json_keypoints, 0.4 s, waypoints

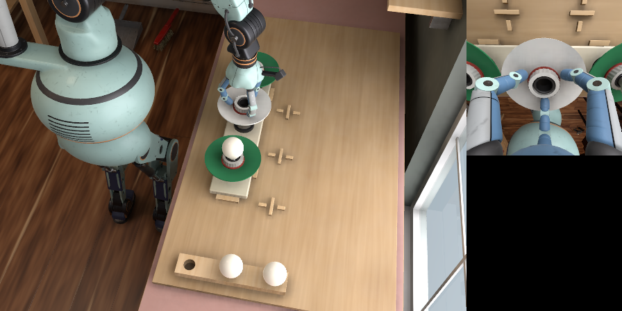R -78 -431 127, 0 -1 -100, -89 46 0, 62, tips 0 -39 146, 34 19 147, -33 21 146. Base. Camera -1001 -625 1187, 57 14 -81, 23 -97 -1
{"arm": {"points": [-77.8, -430.9, 247.0, -42.0, -450.2, 127.0, -114.4, -412.8, 127.0], "thumb": [0.0, -38.9, 146.2], "index": [33.8, 18.8, 146.6], "middle": [-32.8, 20.5, 146.5]}, "base": [0.0, 0.0, 0.000]}

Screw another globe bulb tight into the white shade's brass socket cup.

{"arm": {"points": [-78.8, -431.0, 258.0, -38.3, -452.7, 138.0, -120.0, -410.5, 138.0], "thumb": [0.0, -44.2, 146.2], "index": [38.1, 21.7, 146.5], "middle": [-38.4, 21.6, 146.5]}}
